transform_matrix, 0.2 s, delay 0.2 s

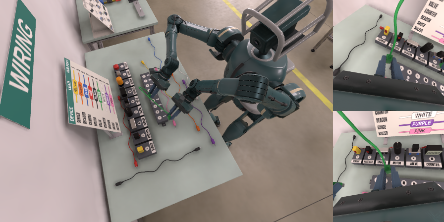R 539 -166 977, 71 16 -69, 22 -98 -1, 15. L 491 2 966, 75 15 -64, 20 -98 1, 15. Base. Camera 636 357 1740, -15 -45 -88, -91 40 -5
right matrix: 0.674 0.216 0.706 0.539 0.140 -0.976 0.164 -0.166 0.725 -0.012 -0.689 0.977; gripper: 0.015
left matrix: 0.626 0.197 0.755 0.491 0.131 -0.980 0.147 0.002 0.769 0.007 -0.639 0.966; gripper: 0.015
base: 0.000 0.000 0.000

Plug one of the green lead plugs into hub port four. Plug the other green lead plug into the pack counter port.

right matrix: 0.674 0.215 0.707 0.538 0.141 -0.976 0.163 -0.165 0.725 -0.010 -0.689 0.978; gripper: 0.000
left matrix: 0.625 0.196 0.756 0.491 0.132 -0.981 0.145 0.002 0.770 0.009 -0.638 0.966; gripper: 0.000
base: -0.013 -0.019 -0.191
